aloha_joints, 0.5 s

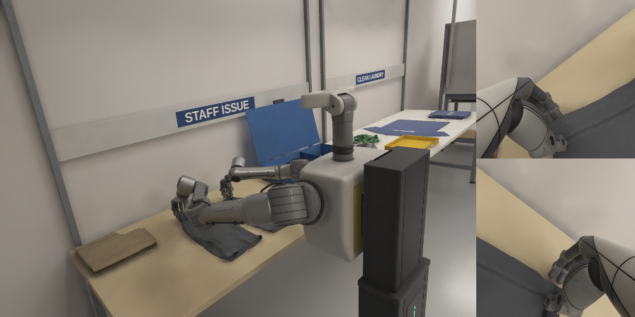R joints 66 24 -54 54 39 -61 44, 880 -153 834, 0 -1 -100, 100 -1 0, 26, tips 15 29 134, 25 72 135, 6 72 135, -11 73 131. L joints 68 24 -58 52 43 -59 45, 882 145 834, 0 0 -100, -100 1 0, 25, tips 15 -30 134, 25 -72 136, 7 -71 136, -12 -72 131. Torso joints 658. Base. Camera -432 830 1549, 74 -61 -29, -66 -74 -11
[1.184, 0.421, -1.004, 0.916, 0.752, -1.022, 0.778, 0.24, 0.015, -0.030, 0.134, 0.025, -0.072, 0.136, 0.007, -0.071, 0.136, -0.012, -0.072, 0.131, 1.153, 0.416, -0.937, 0.935, 0.689, -1.056, 0.766, 0.25, 0.015, 0.029, 0.134, 0.025, 0.072, 0.135, 0.006, 0.072, 0.135, -0.011, 0.073, 0.131, 0.658, 0.000, 0.000, 0.000]

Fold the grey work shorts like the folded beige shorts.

[1.237, 0.454, -0.969, 0.967, 0.786, -1.110, 0.762, 0.31, 0.015, -0.026, 0.134, 0.025, -0.075, 0.136, 0.007, -0.076, 0.136, -0.012, -0.077, 0.131, 1.217, 0.458, -0.936, 0.986, 0.747, -1.131, 0.763, 0.32, 0.015, 0.026, 0.134, 0.025, 0.076, 0.135, 0.006, 0.075, 0.135, -0.011, 0.076, 0.131, 0.659, 0.000, 0.000, 0.000]
